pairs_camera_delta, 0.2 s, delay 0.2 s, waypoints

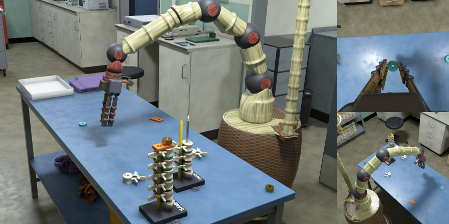R -259 31 1682, -20 95 25, -50 -32 80, 35. Base. Camera 749, 2 -94 -35

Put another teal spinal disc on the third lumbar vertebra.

position x=+87 y=-35 z=-91 rotation rx=-0.1 ry=+0.1 rz=-0.5 grip=-11 | base forward=+0 left=+0 turn_left=-0.1
